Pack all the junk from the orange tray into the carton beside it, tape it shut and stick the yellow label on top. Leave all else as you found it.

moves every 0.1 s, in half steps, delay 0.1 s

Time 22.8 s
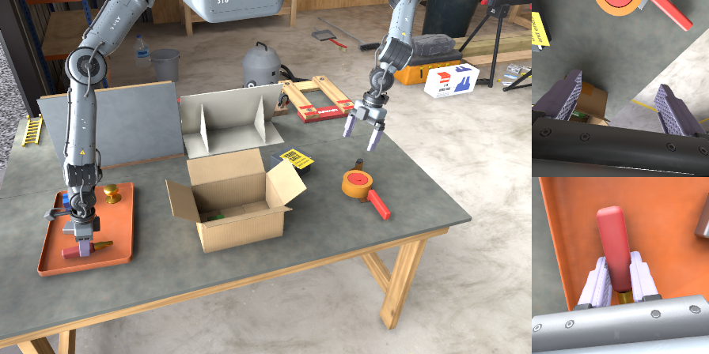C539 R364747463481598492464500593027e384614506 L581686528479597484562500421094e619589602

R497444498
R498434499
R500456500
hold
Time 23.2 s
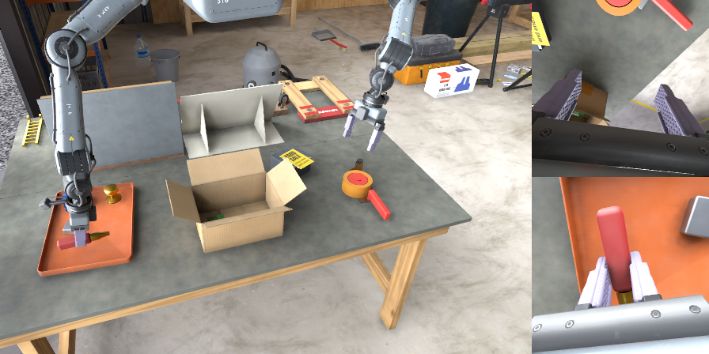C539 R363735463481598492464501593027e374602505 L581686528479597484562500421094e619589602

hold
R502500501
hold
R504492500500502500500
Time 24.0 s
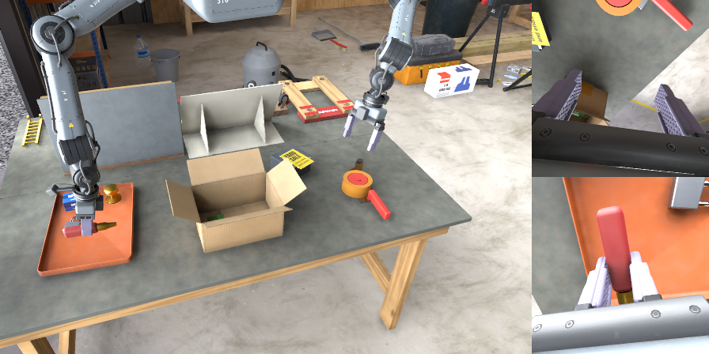C539 R372724466480598494476501597027e369594506 L581686528479597484562500421094e619589602

R583416526500534500500
R583418526500534500500
R586424528503536499500
R591430528503536499500
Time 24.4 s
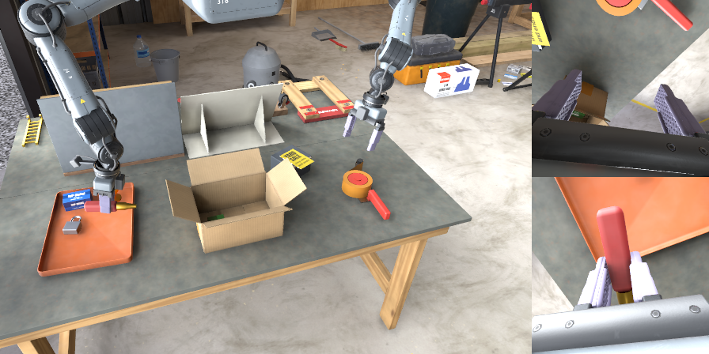C539 R390706472480598499500501600027e365585506 L581686528479597484562500421094e619589602

R597440530500538500500
R602454533500540500500
R608472535502544501500
R613490535502546501500e563532457
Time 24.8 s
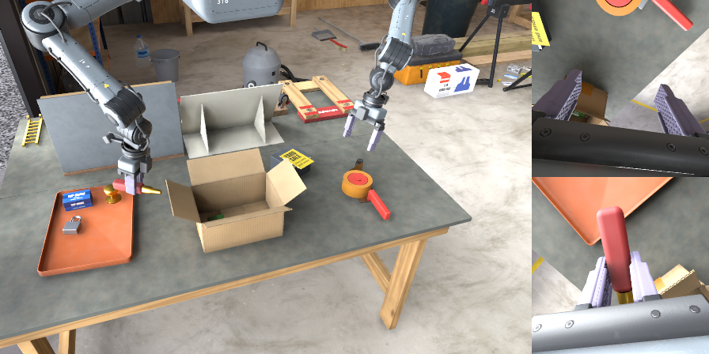C539 R411694478481598505530501596027e368586502 L581686528479597484562500421094e619589602

R615498534501546498500e569524454
R615500534501546498500e577510449
R614506536502546501500e586500445
R613510535500546500500e591504453
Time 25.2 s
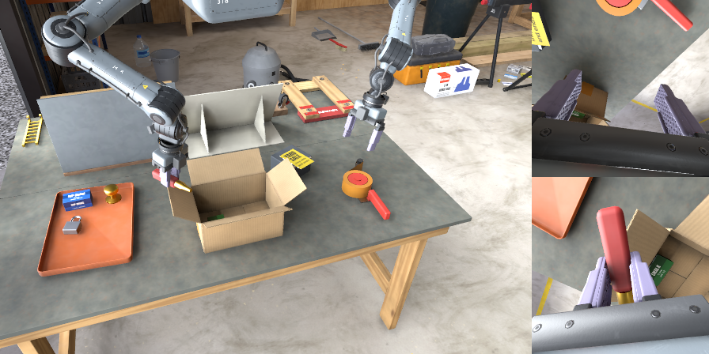C539 R436694486484598512560500580027e383591492 L581686528479597484562500421094e619589602

R611520534500544500500e586520469
R608530535500544500500e583538484
R609540533500542500500
R606546531500540500500
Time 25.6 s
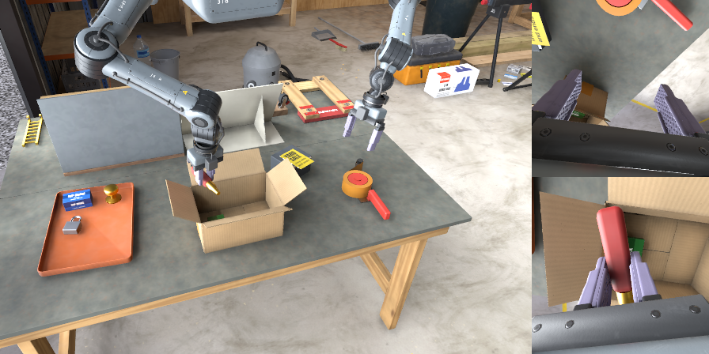C539 R461700494488598517583500555027e403595484 L581686528480597484562500421094e619589602

R595556529501538498500
R581568525499534497500
R548588514498520499500
R517604503
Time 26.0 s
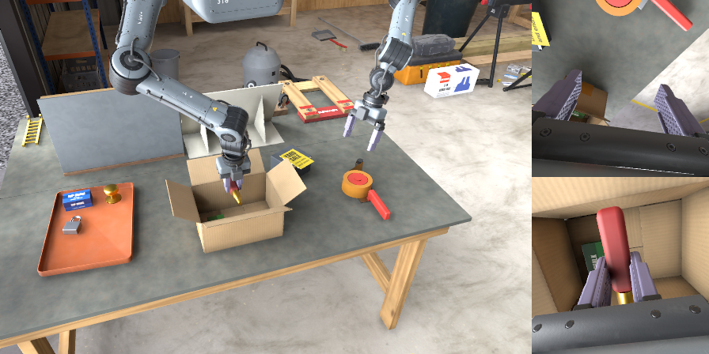C539 R480714499494598520595500532027e420607487 L581686528480597484562500421094e619589602

R498612499
R496612500
R498594499
R499568497
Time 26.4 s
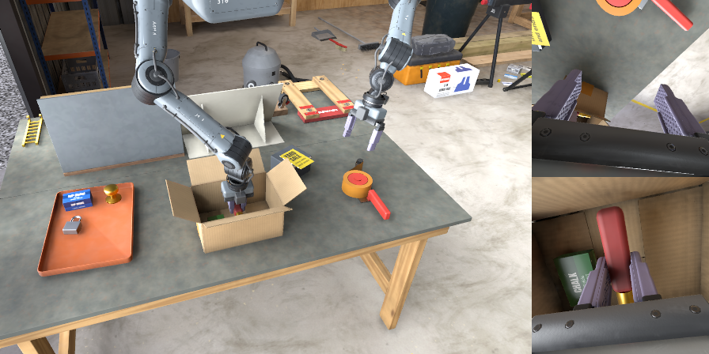C539 R481738500494598520595500530027e430619495 L581686528480597484562500421094e619589602

R498544496
R497526498
R498512499
hold
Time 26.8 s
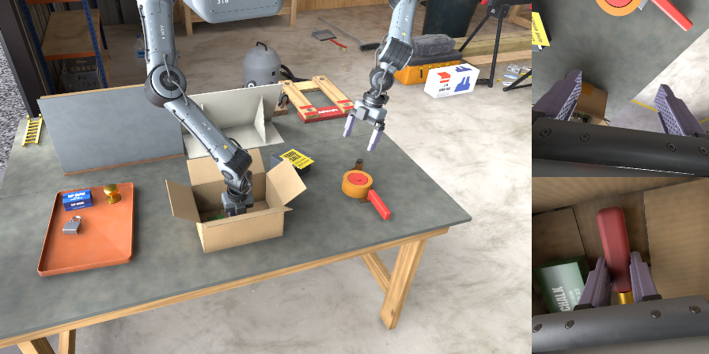C539 R481747499494598519595500531027e436624500 L581686528480597484562500421094e619589602

hold
hold
R500500500500500500514
hold
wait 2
